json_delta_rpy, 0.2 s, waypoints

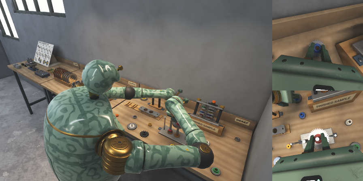R 554 -48 980, 47 20 -86, 39 -92 0, 22. L 770 145 876, 63 -8 -77, -14 -99 0, 22. Base. Camera -52 -618 1648, 42 76 -49, 87 -49 -2

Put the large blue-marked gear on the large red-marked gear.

{"right": {"position": {"x": 0.7, "y": 0.0, "z": -38.1}, "grip": 0.00}, "left": {"position": {"x": 0.2, "y": 0.0, "z": -0.5}, "grip": 0.01}, "base": {"forward": 0.0, "left": -0.1, "turn_left": 0.0}}
